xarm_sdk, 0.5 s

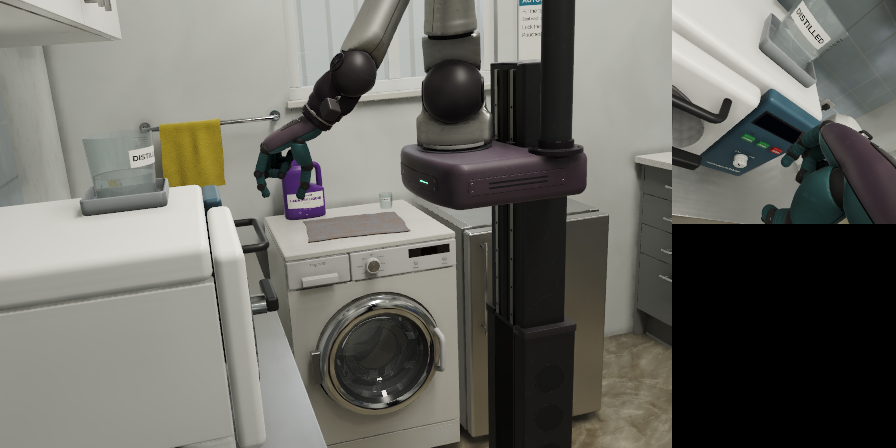R 402 44 338, 7 -16 -98, 95 -29 11, 29, tips 15 17 124, 15 77 125, 6 44 75, -10 40 66, -22 39 60. Camera 539 1111 564, -20 -94 -26, -97 23 -7
arm.set_servo_cartesian([401.9, 44.2, 337.7, 173.4, 7.7, 71.9])
arm.set_gripper_position(254)
arm.move_thumb(14.8, 16.8, 124.1)
arm.move_index(14.9, 77.1, 125.2)
arm.move_middle(5.9, 43.9, 74.7)
arm.move_ring(-10.1, 40.2, 66.2)
arm.move_little(-21.7, 38.8, 59.5)

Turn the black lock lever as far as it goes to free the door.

arm.set_servo_cartesian([394.0, 56.8, 306.4, 177.0, 0.7, 86.2])
arm.set_gripper_position(260)
arm.move_thumb(14.4, 16.2, 124.3)
arm.move_index(15.6, 77.2, 125.2)
arm.move_middle(5.9, 44.0, 74.7)
arm.move_ring(-10.2, 40.3, 65.5)
arm.move_little(-21.4, 38.9, 59.5)
